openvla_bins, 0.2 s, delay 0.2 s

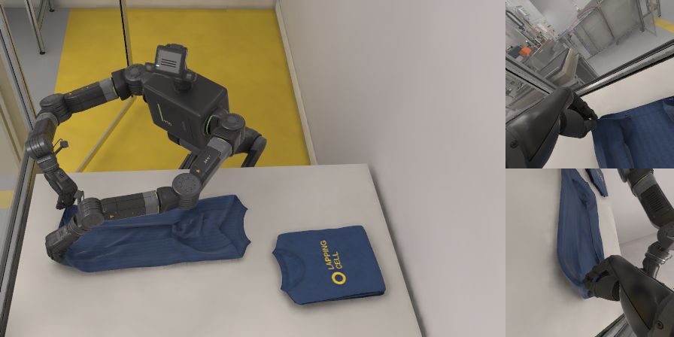R -656 122 1907, -22 82 53, 89 39 -24, 0, tips 15 53 122, 23 58 127, 5 40 121, -13 47 121, -28 49 109. L -630 274 1778, -18 67 72, 90 -18 40, 0, tips 13 -39 124, 21 -49 125, 1 -50 126, -13 -47 122, -28 -49 110. Base. Camera 2465, 8 -65 -76

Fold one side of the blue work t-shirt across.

123 135 136 124 129 130 0 128 128 128 128 128 128 128 128 128 128 128 128 128 128 128 122 136 136 129 128 127 0 128 128 128 128 128 128 128 128 128 128 128 128 128 128 128 128 128 128
